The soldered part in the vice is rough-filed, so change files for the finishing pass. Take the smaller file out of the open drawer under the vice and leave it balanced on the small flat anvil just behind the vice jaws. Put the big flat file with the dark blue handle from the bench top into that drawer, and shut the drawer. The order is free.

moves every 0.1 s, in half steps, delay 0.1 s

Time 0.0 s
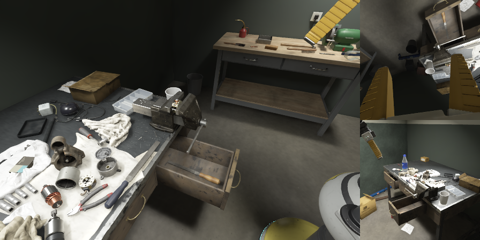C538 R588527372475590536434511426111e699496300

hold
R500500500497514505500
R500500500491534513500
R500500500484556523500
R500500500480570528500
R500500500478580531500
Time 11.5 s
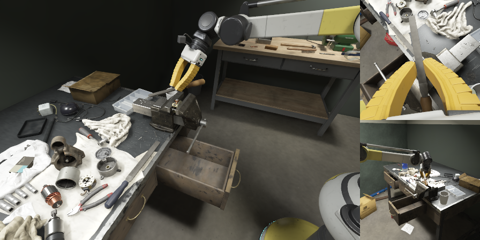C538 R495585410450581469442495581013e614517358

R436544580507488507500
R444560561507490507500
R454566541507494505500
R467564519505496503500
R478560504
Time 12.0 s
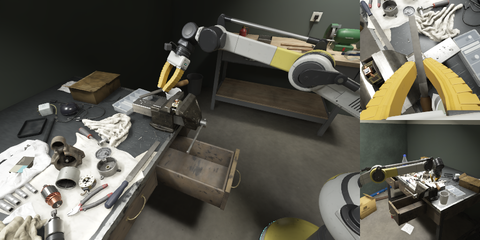C538 R481598426450581468434488574013e598553374

R488542496
R492530494
R493522495
R498516496
hold
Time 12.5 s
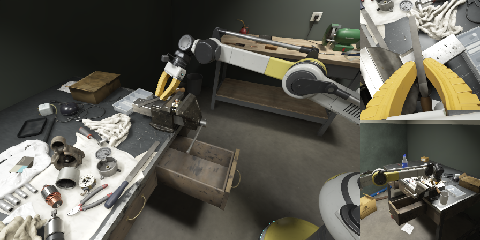C538 R478608426449580469434487574013e596559375

hold
hold
R500500500
hold
R500502500
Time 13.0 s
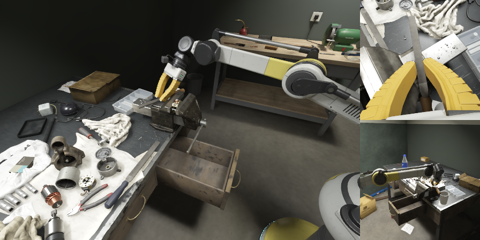C538 R478609426449580469434487574013e596559375

R500502500500500500516
R500502500
hold
hold
hold
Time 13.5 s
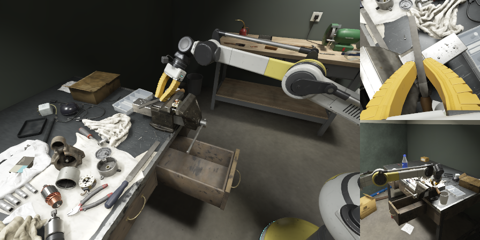C538 R478608426449580469434487574023e596560375

hold
hold
hold
hold
R502494501
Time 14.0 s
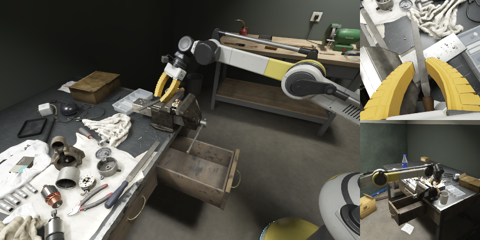C538 R478608426449580469434487574024e596560375

R505482503
R504466498
R496460485502498501500
R483466461503494500500
R472474439501492498500
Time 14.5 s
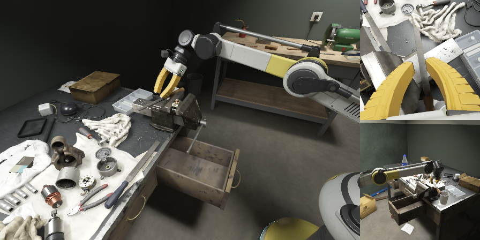C538 R477602424449580469433487573025e596558374

R463486417501490496500
R459498405501490496520
R460508401501488496500
R463514400501486496500
R463522400501486496500
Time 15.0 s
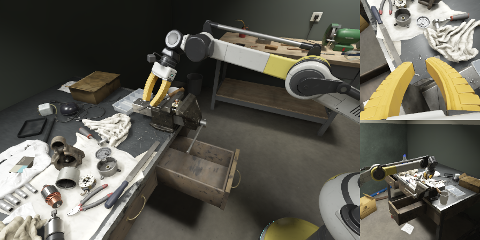C538 R468600401456583465426489566025e591554365

R467526401501488496500
R471528403499486494500
R475532404499486494500
R477542405499484494500
R483546407497484493500
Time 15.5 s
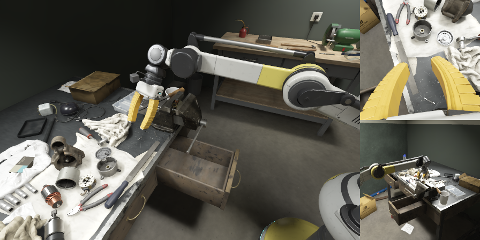C538 R459609372465585460417492555045e584557353

R487556418495484494500
R496564426495484494500
R511564446493486495500
R517558466492488497500
R518544481494490498500
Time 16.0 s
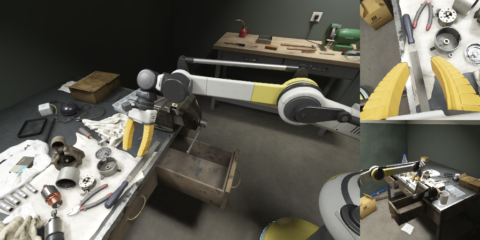C538 R460625356475584452410499544045e580563348

R514528490496494499500
R508512496
hold
hold
R500510500501500498495
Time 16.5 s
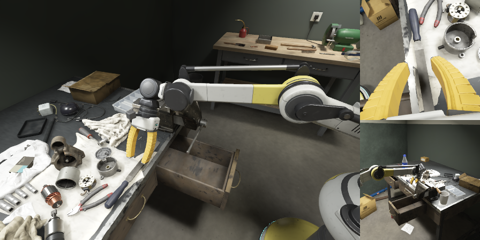C538 R461629354476583449409500542045e580562349

R500522503
R500532503
R502538504
R500534503
R499526502500498500500
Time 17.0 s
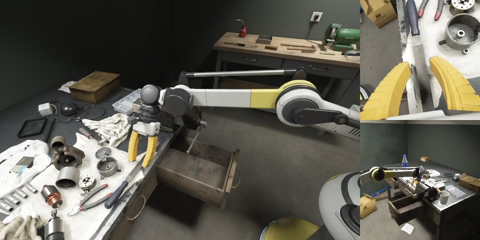C538 R462636355477583450409500542041e580565349

R502520501
R502518501
hold
hold
R500506500498500499460
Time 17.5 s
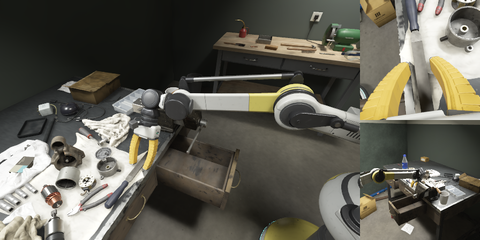C538 R462639355477583449409499541041e579568349

hold
hold
hold
hold
hold
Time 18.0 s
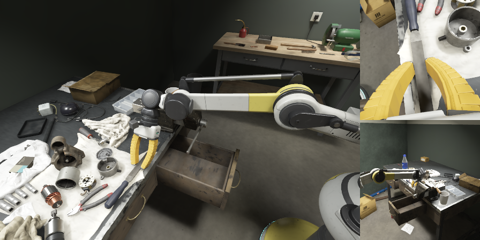C538 R461639355476583449409499541022e579568349

hold
hold
R500492497
R500476497
R500466497
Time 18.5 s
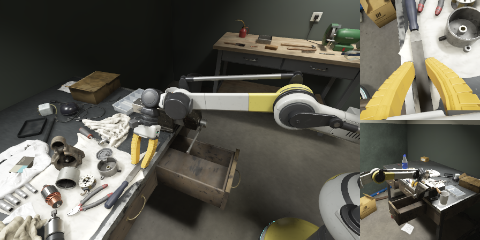C538 R462638355477583449409500541021e579568349

R500462500
R500476500
R500490500
hold
hold
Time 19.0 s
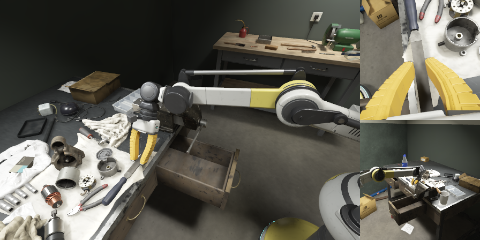C538 R462632355477583449409500541021e580565349

R505498493500504500500
R510496483501506498500
R521496466503510500500
R532496454503514500500
R554494445501520498500
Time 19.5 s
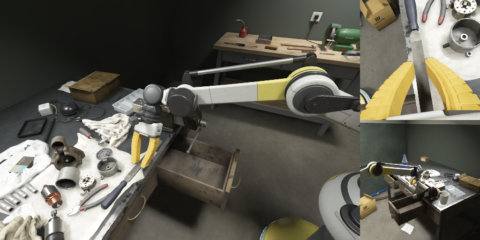C538 R464632350474583451412500547021e582555347

R572492443501524498500
R590494453502530501500
R605494466503532502500
R612496481505532503500
R609498494505530503500
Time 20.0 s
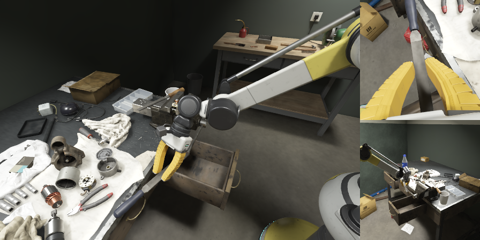C538 R487631338460583461427496568021e597523338

R605500511508528503500
R604500527512528504500
R594504547516528502500
R583510563519526501500
R568518580520526499500
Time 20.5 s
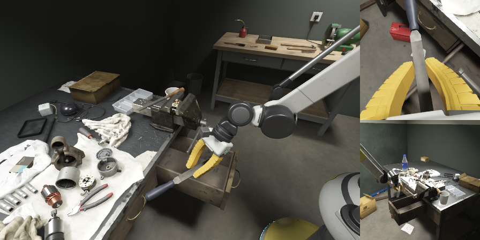C538 R514632344448583482448486584021e615506333

R563522591523526499500
R554530600525524496500
R544536600527524492500
R532542594526522491500
R520546583525520493500
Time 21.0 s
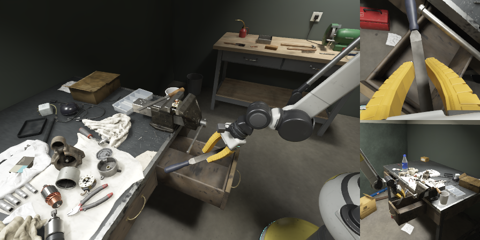C538 R530640370449585513468467589021e617506338

R503548566520518492500
R485548546516516494500
R466544527511514498500
R454540516508514503500
R450534504503516507500
